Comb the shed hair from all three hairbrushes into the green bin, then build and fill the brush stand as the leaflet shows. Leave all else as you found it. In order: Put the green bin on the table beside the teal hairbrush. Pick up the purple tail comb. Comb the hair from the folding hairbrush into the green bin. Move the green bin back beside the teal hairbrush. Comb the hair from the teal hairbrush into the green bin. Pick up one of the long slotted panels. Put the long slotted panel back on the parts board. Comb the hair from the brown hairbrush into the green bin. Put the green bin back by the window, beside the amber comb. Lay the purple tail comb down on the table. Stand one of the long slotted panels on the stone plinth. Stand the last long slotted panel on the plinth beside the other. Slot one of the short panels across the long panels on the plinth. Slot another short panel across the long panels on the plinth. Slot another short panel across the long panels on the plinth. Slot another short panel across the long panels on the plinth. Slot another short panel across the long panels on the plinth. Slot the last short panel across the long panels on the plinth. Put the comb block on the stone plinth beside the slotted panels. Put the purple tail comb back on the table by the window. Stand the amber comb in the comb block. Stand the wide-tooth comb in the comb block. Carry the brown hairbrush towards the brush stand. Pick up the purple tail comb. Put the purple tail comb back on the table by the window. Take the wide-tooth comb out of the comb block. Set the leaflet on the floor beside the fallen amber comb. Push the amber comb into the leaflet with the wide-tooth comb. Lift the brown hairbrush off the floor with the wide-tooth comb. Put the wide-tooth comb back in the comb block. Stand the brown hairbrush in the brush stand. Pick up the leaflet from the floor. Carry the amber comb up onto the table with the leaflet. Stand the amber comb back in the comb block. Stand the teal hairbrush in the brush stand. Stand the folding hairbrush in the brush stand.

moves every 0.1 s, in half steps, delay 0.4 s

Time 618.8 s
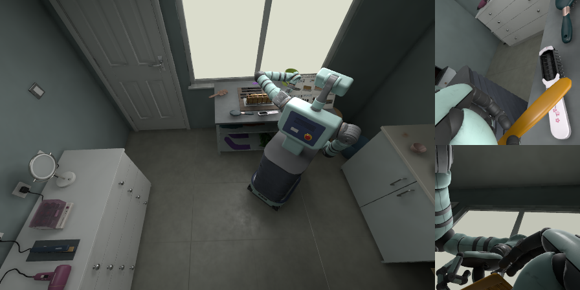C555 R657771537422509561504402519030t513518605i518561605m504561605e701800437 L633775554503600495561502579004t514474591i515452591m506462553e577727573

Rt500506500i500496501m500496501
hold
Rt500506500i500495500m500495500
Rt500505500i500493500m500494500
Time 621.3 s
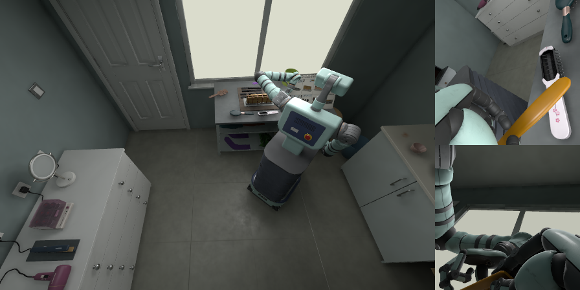C555 R656771538422509562504402519000t513532604i519543606m503545605e701800438 L633775554503600495561502579004t514473591i515452592m506462553e577727573

Lt499508501i498490500m500500505
Lm500500505
Lt500503500m499500505
Rt502511496m500496497 Li500498500m499501504
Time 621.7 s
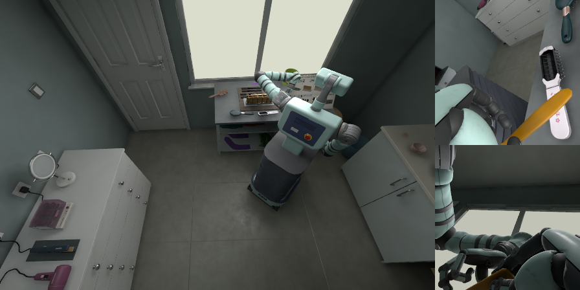C555 R656771538422509561504402519000t513533604i519543606m503545605e701800438 L633775554503600495561502579007t514476591i515449592m506462553e577727573

Lt500500499m500501503
Lm500500502
hold
Lm500500501
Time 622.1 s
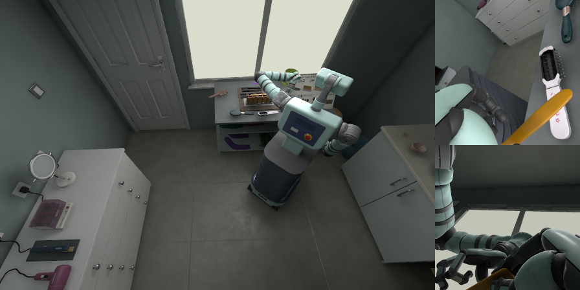C555 R656771538422509561504402519000t513533604i519543606m503545605e701800438 L633775554503600495561502579018t514482591i514440592m505463560e577727573

L500494497
L500490497
L499478499
L499464499
L499454499
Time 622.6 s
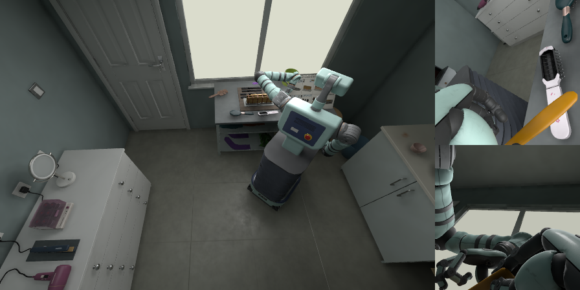C555 R656771538422509561504402519000t513533604i519543606m503545605e701800438 L633775554503600495561502579018t514482591i514439592m505463562e577727573

L499448499
L499450499
L499462499
L499476499
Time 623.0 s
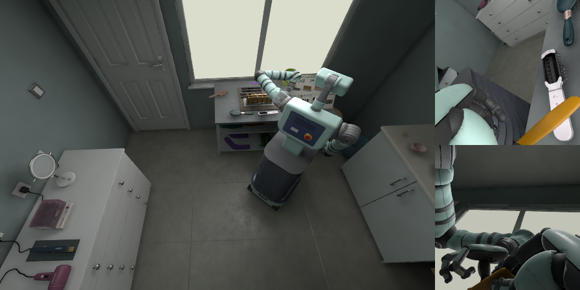C555 R656771538422509561504402519000t513533604i519543606m503545605e701800438 L633770554504600495561502579018t514482591i514439592m505463562e576724573

hold
L500496497
hold
hold
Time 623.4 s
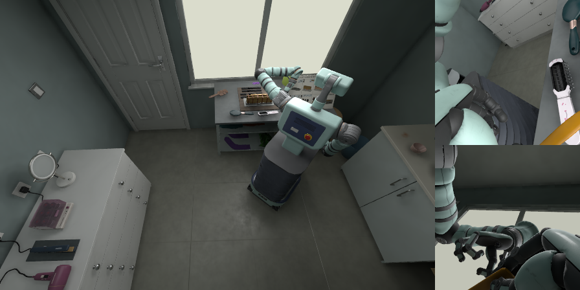C555 R656771538422509561504402519000t513533604i519543606m503545605e701800438 L632761555504600495561502579018t514482591i514439592m505463562e576719572

R507492502
R514484506499500501500
R524478513496498501500
R535472519496498501500
R539468521496498504500
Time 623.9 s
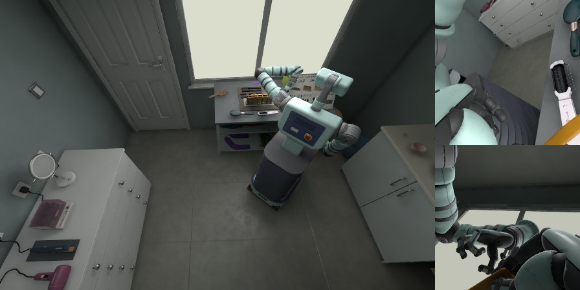C555 R656771538422509561504402519000t513533604i519543606m503545605e701800438 L632760555503600495561502579018t514482591i514439592m505463562e576719572

R536468521496498504500
R528476515497498503500e515490522
R520482509
R508490503
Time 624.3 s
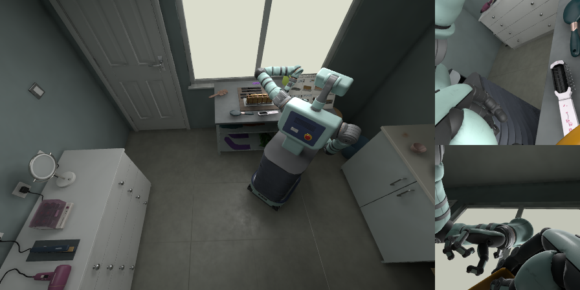C555 R661767542421510560504402522000t513533604i519543606m503545604e706798441 L632760555503600495561502579018t514482591i514439592m505463562e576719572

hold
hold
R500496497 B500500501
B500501506
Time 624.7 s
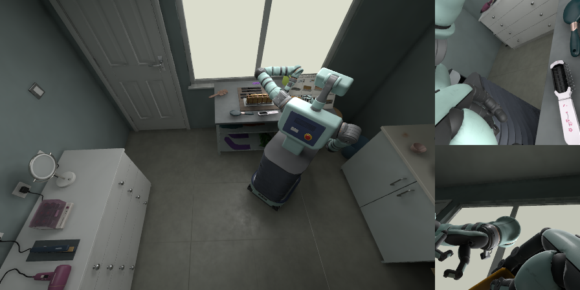C555 R667762546420509559506403524000t513533604i519543606m503545604e710796446 L632760555503600495561502579018t514482591i514439592m505463562e576719572

B499501516
B498502527
B498503538
B498504548
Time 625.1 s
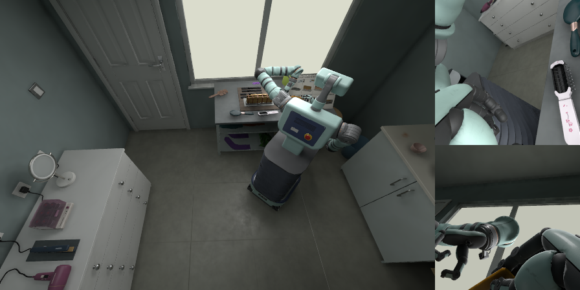C555 R667762546420509559506403524000t513533604i519543606m503545604e710796446 L632760555503600495561502579018t514482591i514439592m505463562e576719572

Ri498491496 B497504556
B496505563
B496505570
B496505574
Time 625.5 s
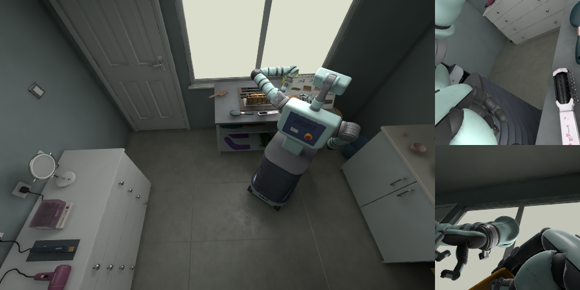C555 R658762548415509552504403524000t513533604i519543606m503545604e709796452 L623760554504600495555502583018t514482591i514439592m505463562e565719568

B496506576
B496506577
B496506577
B496506574
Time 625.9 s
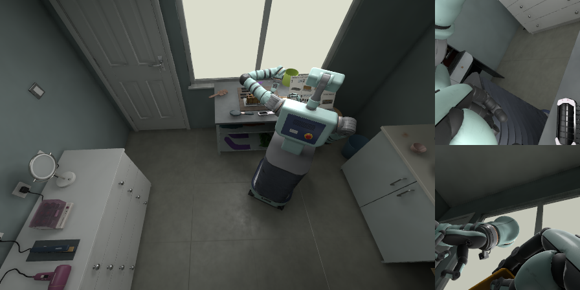C555 R636762551407509535500403525000t513533604i518543606m503545604e704796466 L600760550505600496538502592018t514482591i514439592m505463562e541719552

B496505569
B497504563
B497504556
Ri499492497 B497504547
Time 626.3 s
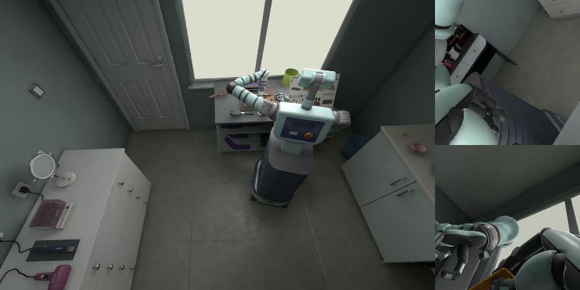C555 R608762549401509513494403524000t513533604i518543606m503545604e694796482 L573760540506600497515502599018t514482591i514439592m505463562e516719528

B498503537
B499502526
B500501515
hold
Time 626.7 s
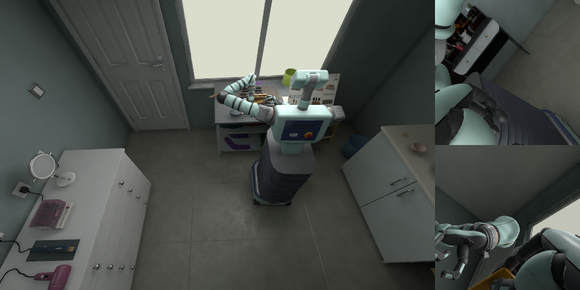C555 R586762542401509493489403522000t513533604i518543606m503545604e683796493 L554760526506600498496502600018t514482591i514439592m505463562e499719504

hold
hold
hold
R502490508496506498500
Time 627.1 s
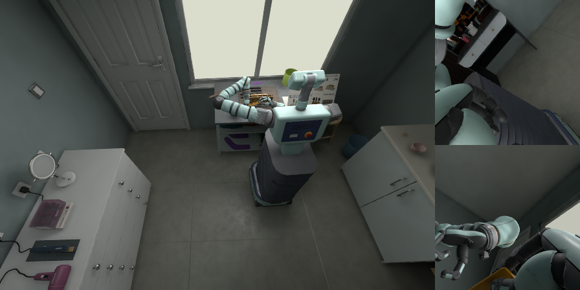C555 R577762538402509485487403521000t513533604i518544606m503545604e678796497 L546760519506600499487502599018t514482591i514439592m505463562e494719492

R501482520492512494500
R501472538488522488500
R501464554482530484500
R500454564478538481500
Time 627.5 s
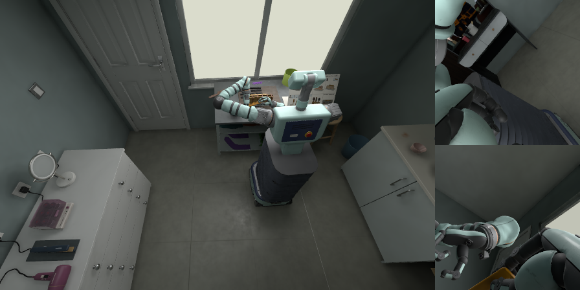C555 R577762538402509485487403521000t513533604i518544606m503545604e678796498 L546760519506600499487502599018t514482591i514439592m505463562e494719492

R502444570476542481500
R504442574476544481500
R504448580475546479500
R500450578475546475500
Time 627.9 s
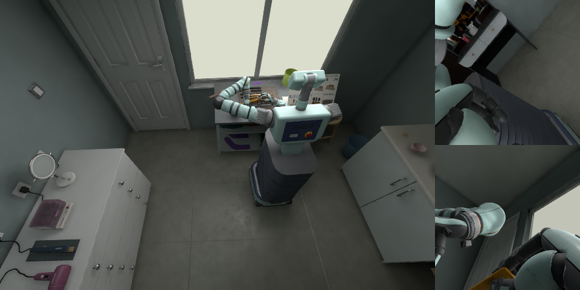C555 R577757547402517498483407533000t513533604i518544606m503545604e682793504 L546760519506600499487502599018t514482591i514439592m505463562e494719492

R498448576475544475500
R500446576475544475500
R500446576475544475500e441422535
R498446576475544475500e429424526
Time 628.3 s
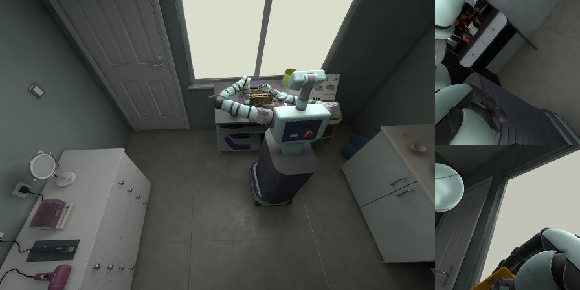C555 R577747565409533524485418554000t513533604i518544606m503545604e692766533 L546760520506600499487502599018t514482591i514439592m505463562e494719492

R498446576475544475500e420428516
R496450568475542475500e418428508
R497454556475536475500
R499466536477528473500
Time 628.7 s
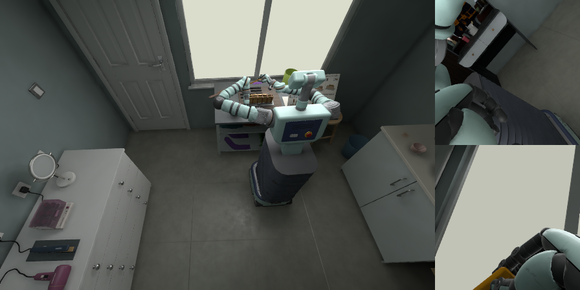C555 R577737583427554542492432573000t513533604i518544606m503545604e683748543 L546760519506600499487502599018t514482591i514439592m505463562e494719492

R500478514477518473500
R500486496475510473500
R500492484475504471500
R501496480475502471500
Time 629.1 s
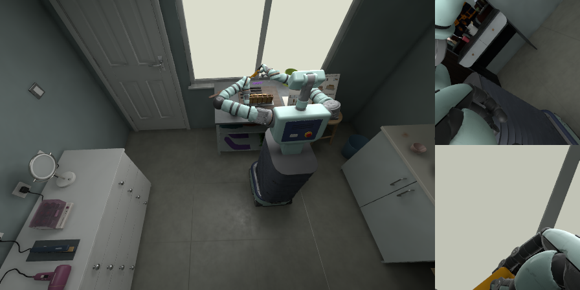C555 R576727598453574548505448585000t513533604i518544606m503545604e666733545 L546760519506600499487502599018t514482591i514439592m505463562e494719492

R498498482475502473500
R498502484477502475500t500511496i499491496m501497499
R500508484479502477500
R502518486484502484500
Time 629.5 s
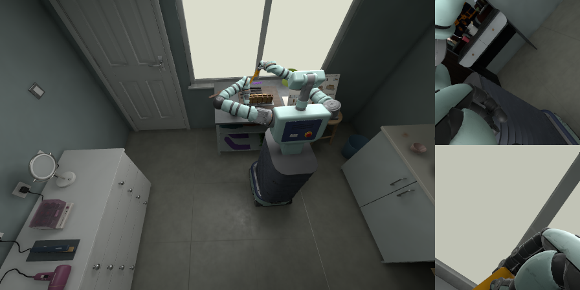C555 R576725599474590536503464593000t513533604i518544606m503545604e655723542 L546760519506600499487502599018t514482591i514439592m505463562e494719492

R502528490490500488500
R502534494
R504536496
R504528496500500500500
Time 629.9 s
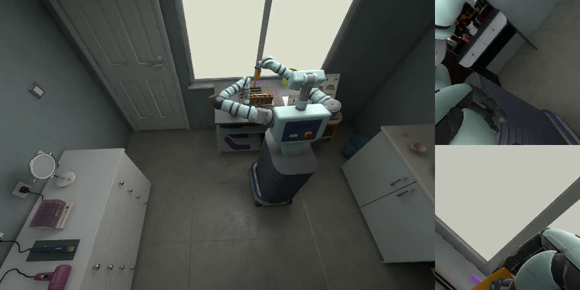C555 R576727595492598519499481598000t513533604i519543606m504545605e645716538 L546760519506600499487502599018t514482591i514439592m505463562e494719492

R504518496
R502506496
hold
hold
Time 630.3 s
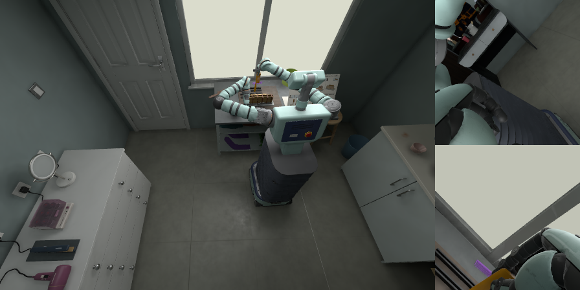C555 R576735594498599514498485599000t513533604i519543605m504545605e644720538 L546760519506600499487502599018t514482591i514439592m505463562e494719492

hold
hold
hold
hold
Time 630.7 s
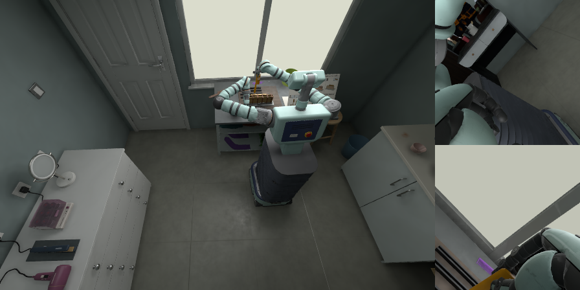C555 R576738594498599514498486599000t513533604i519543605m504545605e644721538 L546760519506600499487502599018t514482591i514439592m505463562e494719492

R504496494
hold
Rt502511496i498492497
R502496498
hold
R502498496
R504498496498502502500
R504498496
